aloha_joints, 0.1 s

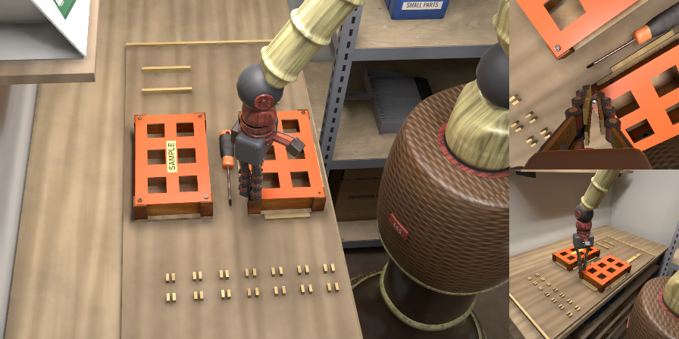R joints 19 8 38 102 0 32 33, 481 -158 87, 0 0 -100, -80 -60 0, 8. Torso joints 299. Base. Camera 978 623 1208, -35 -55 -75, -87 48 5
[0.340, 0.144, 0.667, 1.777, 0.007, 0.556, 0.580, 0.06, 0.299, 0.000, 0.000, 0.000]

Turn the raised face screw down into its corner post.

[0.346, 0.133, 0.671, 1.788, 0.007, 0.542, 1.088, 0.05, 0.299, 0.000, 0.000, 0.000]
